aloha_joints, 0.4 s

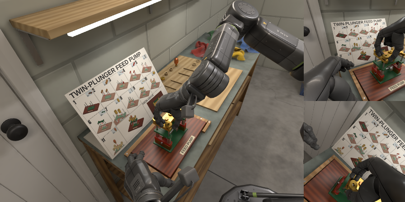R joints 126 18 -104 103 77 -82 96, 517 -16 165, 0 0 -100, 98 -18 0, 27, tips 15 26 124, 24 68 125, 6 68 125, -10 40 66, -22 39 60. L joints 82 60 -66 105 104 -46 20, 519 139 152, -13 -60 -79, -89 43 -18, 96, tips 15 12 123, 21 -106 124, 4 -106 125, -13 -107 122, -28 -104 102. Torso joints 194. Base. Camera 426 362 610, 26 -71 -65, -96 -28 -8
[1.424, 1.048, -1.149, 1.841, 1.822, -0.795, 0.354, 1.00, 0.015, 0.012, 0.123, 0.021, -0.106, 0.124, 0.004, -0.106, 0.125, -0.013, -0.107, 0.122, -0.028, -0.104, 0.102, 2.194, 0.307, -1.820, 1.793, 1.343, -1.430, 1.680, 0.28, 0.015, 0.026, 0.124, 0.024, 0.068, 0.125, 0.006, 0.068, 0.125, -0.010, 0.040, 0.066, -0.022, 0.039, 0.060, 0.194, 0.000, 0.000, 0.000]

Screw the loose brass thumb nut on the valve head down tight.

[1.425, 1.049, -1.147, 1.841, 1.825, -0.796, 0.353, 1.00, 0.015, 0.012, 0.123, 0.021, -0.106, 0.124, 0.004, -0.106, 0.125, -0.013, -0.107, 0.122, -0.028, -0.104, 0.102, 2.075, 0.541, -1.714, 1.806, 1.495, -1.011, 0.668, 0.28, 0.015, 0.026, 0.124, 0.024, 0.068, 0.125, 0.006, 0.068, 0.125, -0.010, 0.041, 0.065, -0.021, 0.039, 0.060, 0.193, 0.000, 0.000, 0.000]
